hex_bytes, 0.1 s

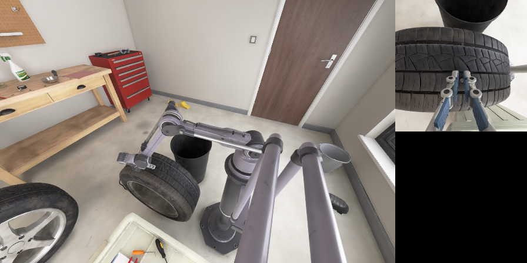R -295 718 503, 28 87 41, 91 -10 -40, 10. Camera 1396, 0 64 76, 100 0 0

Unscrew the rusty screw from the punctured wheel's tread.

7EF7FB81C800800800E7F
